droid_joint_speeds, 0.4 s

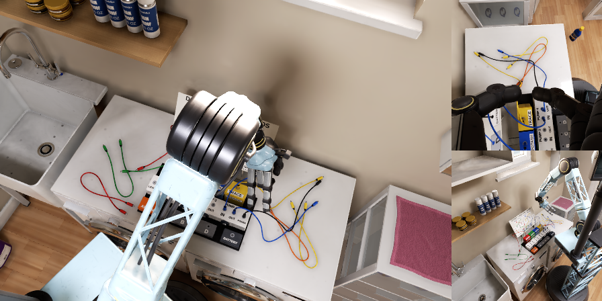R joints -1 35 13 113 125 -49 43, 675 -20 336, 9 -50 -86, -98 -20 2, 15, tips 0 -20 158, 30 123 158, 0 18 160, -30 123 159. Torso joints 761. Base. Camera 169 -161 1401, 39 28 -88, 64 -76 5

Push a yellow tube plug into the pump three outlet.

[0.45, 0.50, 0.10, -0.50, 0.46, 0.11, -0.20, 0.90, 0.000, 0.000, 0.000, 0.000, 0.000, 0.000, 0.000, 0.000, 0.000, 0.000, 0.000, 0.000, 0.000, 0.000, 0.000, 0.000]
